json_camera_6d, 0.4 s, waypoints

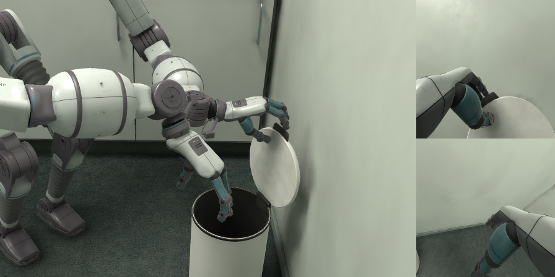R -12 137 1312, -5 83 56, 74 41 -53, 119, tips 21 -14 152, 30 130 154, 6 130 155. L 196 -23 1647, 66 55 51, -73 62 28, 46, tips 21 -25 153, 30 -92 155, 6 -91 155. Camera 1502, 5 -83 -56
{"right": {"position": [-0.012, 0.137, 1.312], "rotation": [0.666, -0.389, 0.636, 0.744, 0.407, -0.531], "gripper": 0.119, "thumb": [0.021, -0.014, 0.152], "index": [0.030, 0.130, 0.154], "middle": [0.006, 0.130, 0.155]}, "left": {"position": [0.196, -0.023, 1.647], "rotation": [0.164, 0.554, -0.816, -0.732, 0.623, 0.276], "gripper": 0.046, "thumb": [0.021, -0.025, 0.153], "index": [0.030, -0.092, 0.155], "middle": [0.006, -0.091, 0.155]}}

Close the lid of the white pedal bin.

{"right": {"position": [-0.012, 0.137, 1.312], "rotation": [0.666, -0.389, 0.636, 0.744, 0.406, -0.531], "gripper": 0.119, "thumb": [0.021, -0.014, 0.152], "index": [0.030, 0.130, 0.154], "middle": [0.006, 0.130, 0.155]}, "left": {"position": [0.143, 0.006, 1.634], "rotation": [0.159, 0.555, -0.816, -0.736, 0.618, 0.277], "gripper": 0.047, "thumb": [0.021, -0.025, 0.153], "index": [0.031, -0.091, 0.154], "middle": [0.006, -0.091, 0.155]}}
